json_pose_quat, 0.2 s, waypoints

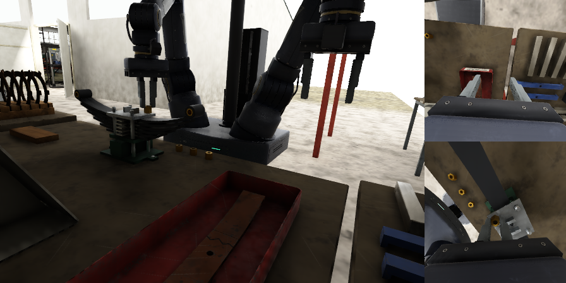R 391 -50 152, 0 0 -100, 91 -41 0, 18. L 393 415 222, 0 0 -100, -1 100 0, 66. Base. Camera 914 484 258, -82 -49 -28, -53 85 5
{"right": {"position": [0.391, -0.050, 0.152], "rotation": [0.003, -0.841, -0.541, 0.000], "gripper": 0.018}, "left": {"position": [0.393, 0.415, 0.222], "rotation": [0.000, 0.005, -1.000, 0.000], "gripper": 0.066}, "base": [0.000, 0.000, 0.000]}

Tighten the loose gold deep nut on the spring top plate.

{"right": {"position": [0.391, -0.049, 0.151], "rotation": [0.002, -0.929, -0.369, 0.000], "gripper": 0.012}}
